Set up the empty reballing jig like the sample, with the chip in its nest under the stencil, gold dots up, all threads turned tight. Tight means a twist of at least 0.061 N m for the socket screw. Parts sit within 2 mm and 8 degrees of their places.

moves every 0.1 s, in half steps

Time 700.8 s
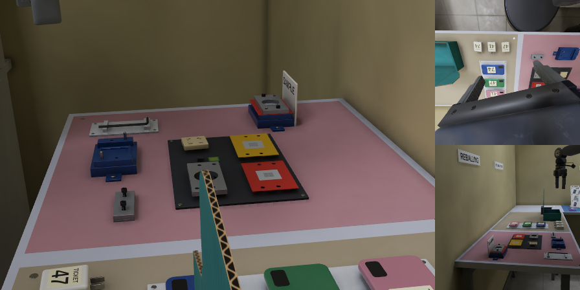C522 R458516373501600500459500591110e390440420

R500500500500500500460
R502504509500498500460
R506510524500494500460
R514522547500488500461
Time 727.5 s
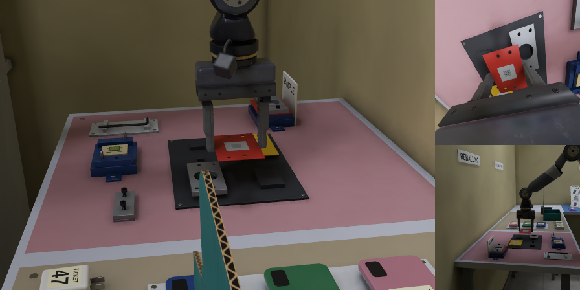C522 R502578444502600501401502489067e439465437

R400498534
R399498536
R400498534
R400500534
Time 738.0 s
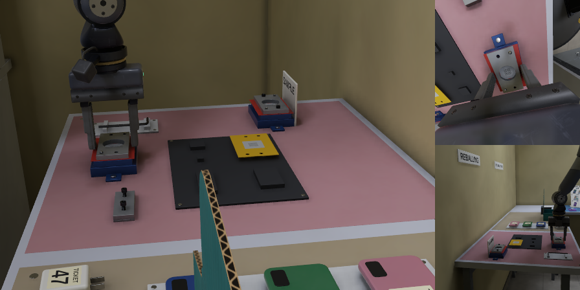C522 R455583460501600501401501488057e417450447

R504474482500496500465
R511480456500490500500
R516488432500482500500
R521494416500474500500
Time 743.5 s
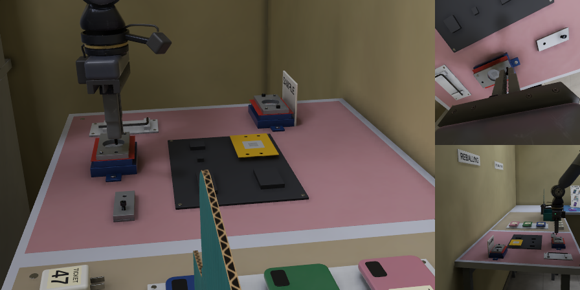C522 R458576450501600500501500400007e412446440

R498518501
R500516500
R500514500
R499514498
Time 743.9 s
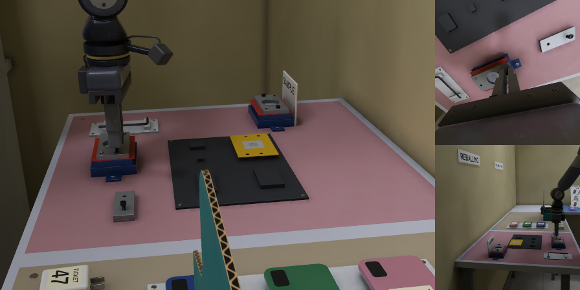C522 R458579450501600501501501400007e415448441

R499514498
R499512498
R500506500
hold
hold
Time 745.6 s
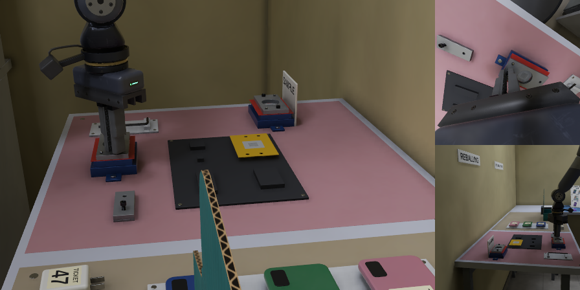C522 R457581450501600501430501572007e417449441

R498502501501620502500
R498502501500618500500
R498502501500618500500
R498502501501618502500
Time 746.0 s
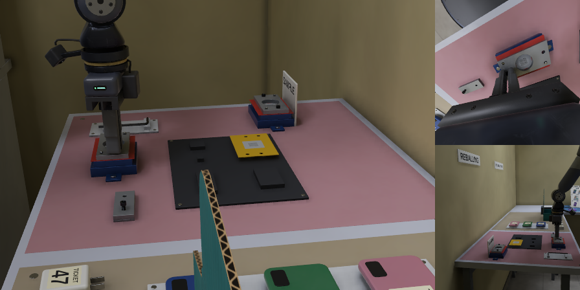C522 R457581450501600501513499599007e417449441

R500502500501618502500
R500502500500618500500
R500502500500618500500
R500502500500620500500
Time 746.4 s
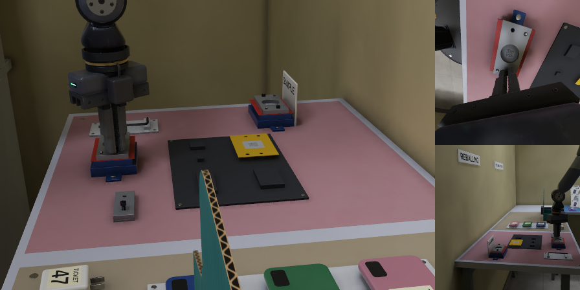C522 R457581451501600501585499553007e417449441

R500502500500620500500
R500502500500618500500
R500502500500620500500
R500502497502620499500
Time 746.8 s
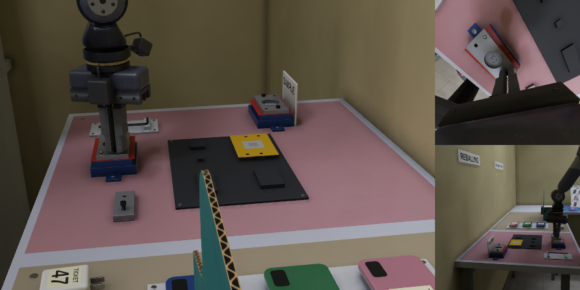C522 R458581451501600500594499466007e417449441

R500502497502620499500
R499502498501612502500
R499500498501570502500
R499500498500526500500
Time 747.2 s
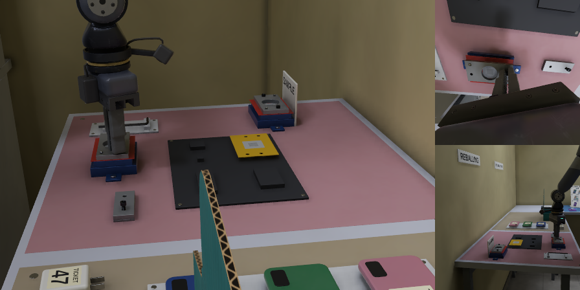C522 R458581451501600501547500411007e417449441

hold
hold
R497500500500450500510
R496500498500400500506
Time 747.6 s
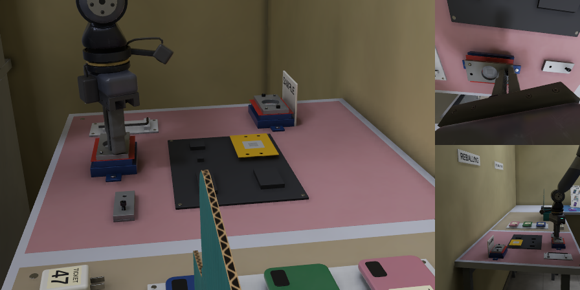C522 R458582451501600501558500418012e417449441

R498500497500384500500
R499500498499384498500
R500498500499382498500
R500498500500382500500
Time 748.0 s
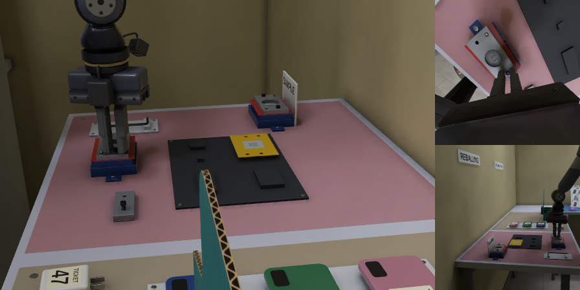C522 R457582450501600501600499493013e417449441

R500500500500382500500
R499500498500382500500
R499498498500384500500
R500498500500384500500
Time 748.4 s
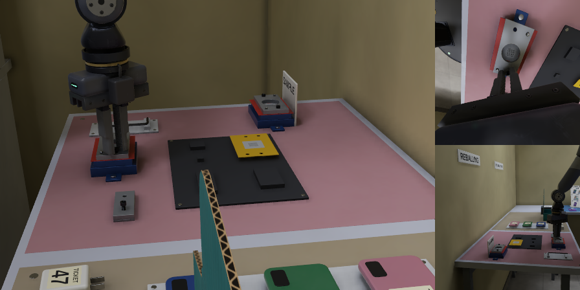C522 R457581450501600501568499573013e417449441

R500500500499380498500
R499500498499380498500
R499498498500384500500
R500498500500382500500
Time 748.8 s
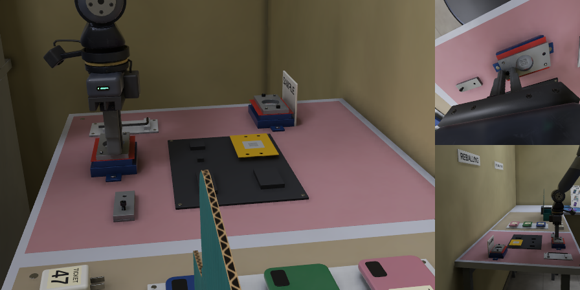C522 R457581450501600501485499599013e417449441

R500500500500382500500
R499500498500382500500
R499498498500382500500
R499498498499382498500
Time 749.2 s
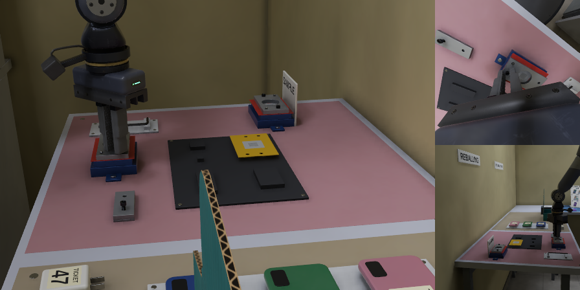C522 R457581450501600501413500550013e417449441

R500500500499382498500
R500500500500382500500
R500498500500382500500
R499498498500380500500
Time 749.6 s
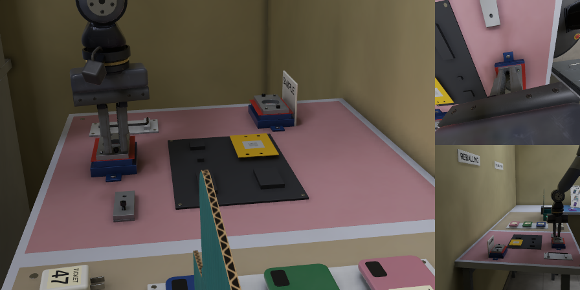C522 R457581450501600501407501464013e417449441

R499500498500382500500
R499500498499400498487
R500498500500482500500
R500498500500570500500
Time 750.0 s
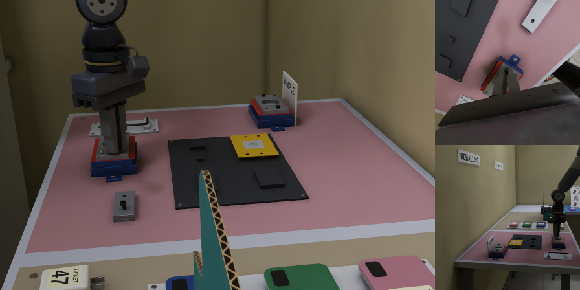C522 R457581450501600501442501419007e417449441

R499498498502610499500
R499498498502618499500
R499498498501620502500
R499498498501616502500
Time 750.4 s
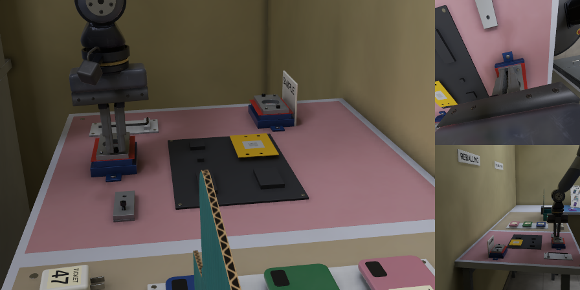C522 R457581450501600501400501491007e417449441

R499498498500618500500
R499498498500618500500
R499498498501618502500
R499498498501618502500
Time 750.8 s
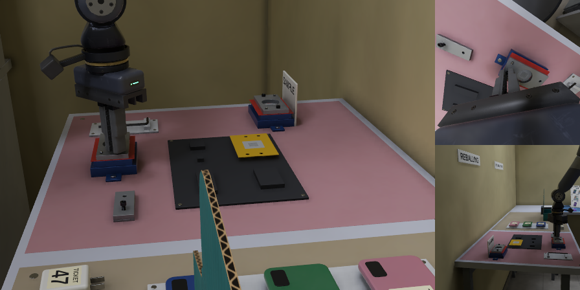C522 R458581450501600501431500572007e417449441

R499498498501620502500
R499498498500620500500
R499498498500616500500
R499498498501618502500
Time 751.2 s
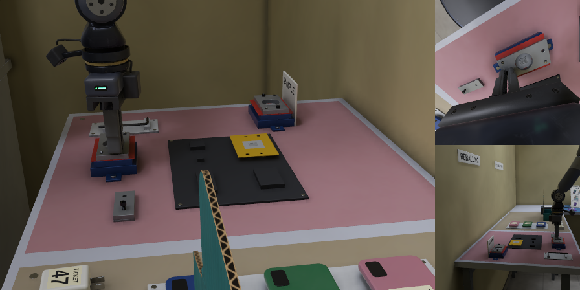C522 R458581450501600501514499599007e417449441

R499498498501618502500
R499498498500620500500
R499498498500618500500
R499498498500616500500
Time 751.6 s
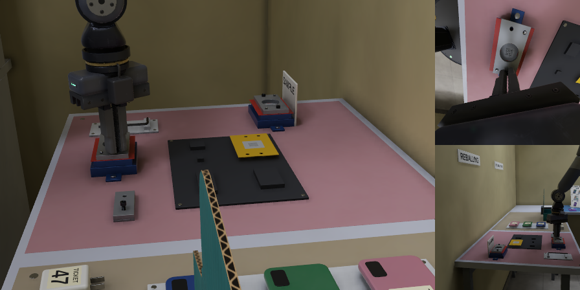C522 R458581450501600501586499551007e417449441

R499498498500618500500
R499498498500618500500
R499498498501616502500
R500498500501616502500
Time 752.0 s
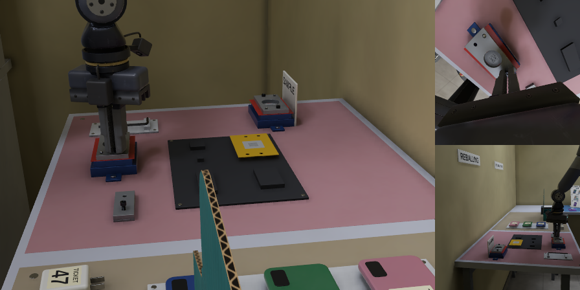C522 R457581450501600501594499465007e417449441

R500498500500618500500
R500498500500608500500
R500498500500568500500
R499498498500526500500
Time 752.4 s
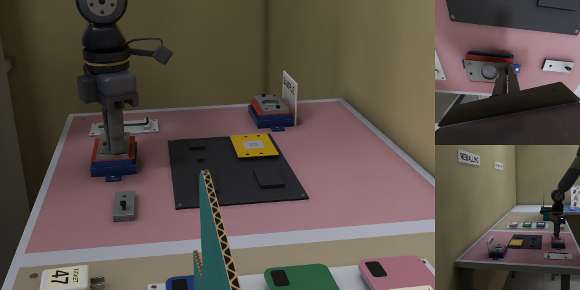C522 R457581450501600501549500413007e417449441

hold
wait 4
R497496500
hold
hold
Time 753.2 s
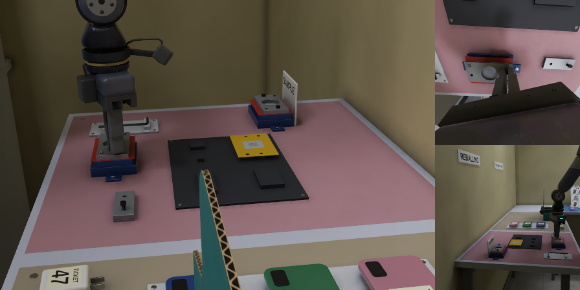C522 R457581450501600501544500410007e417449441

R497496500500450500510
R497496500500400500506
R497496500500384500500
R499498498500382500500
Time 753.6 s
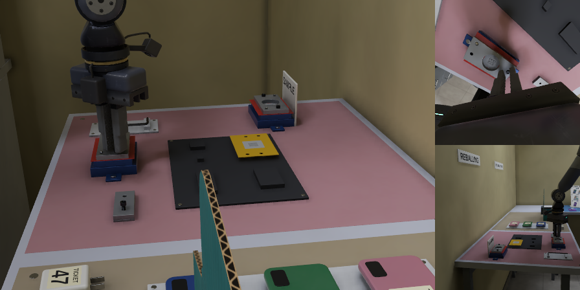C522 R457581450501600501592500460013e416449441

R499500498500382500500
R500500500500382500500
R500500500500384500500
R499500498500382500500
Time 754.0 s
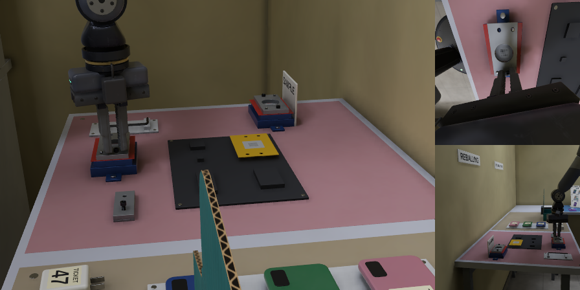C522 R457581450501600501588499547013e417449441

R499500498502382499500
R499500498502380499500
R499498498499382498500
R500498500499384498500
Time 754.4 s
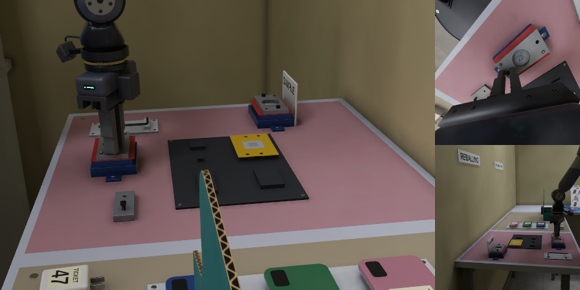C522 R457581450501600501518499598013e416449441

R500500500500382500500
R500500500500382500500
R499500498500382500500
R499500498499384498500
